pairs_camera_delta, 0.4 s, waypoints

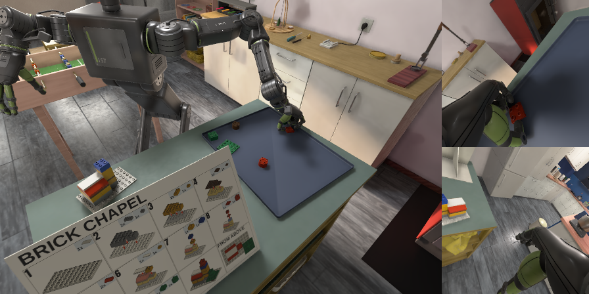R -597 -143 728, -1 73 69, -22 67 -71, 96, tips 15 -12 123, 21 106 124, 4 106 125, -13 107 122, -28 104 102. L 286 -71 986, -1 74 68, -96 18 -20, 23, tips 17 -21 107, 16 -73 108, 6 -44 75, -10 -40 66, -21 -39 59. Base. Camera 626, 1 -73 -69

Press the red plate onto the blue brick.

R: position x=+1 y=+0 z=+0 rotation rx=-0.1 ry=+0.0 rz=+0.1 | L: position x=+0 y=+0 z=+1 rotation rx=+0.0 ry=-0.2 rz=+0.1 grip=-8 thumb thumb_x=+1 thumb_y=-5 thumb_z=+0 index index_x=+1 index_y=+7 index_z=+0 middle middle_x=+0 middle_y=+0 middle_z=-1 ring ring_x=+0 ring_y=+0 ring_z=+0 little little_x=+0 little_y=+0 little_z=+0
